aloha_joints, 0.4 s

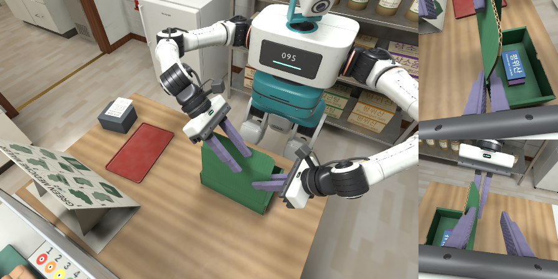R joints 101 23 -83 68 -54 70 -47, 560 37 1084, 3 71 -70, 100 1 6, 49. L joints 100 43 -101 80 -42 64 -65, 536 91 974, -1 -70 -71, -100 2 0, 8. Torso joints 305. Base. Camera 904 176 1620, -52 -36 -77, -53 85 -4
[1.752, 0.742, -1.763, 1.403, -0.741, 1.112, -1.128, 0.06, 1.769, 0.396, -1.453, 1.182, -0.949, 1.216, -0.827, 0.38, 0.305, 0.000, 0.000, 0.000]

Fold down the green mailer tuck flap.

[1.750, 0.740, -1.763, 1.391, -0.736, 1.109, -1.118, 0.00, 1.692, 0.371, -1.497, 1.125, -0.832, 1.296, -0.798, 0.29, 0.305, 0.000, 0.000, 0.000]
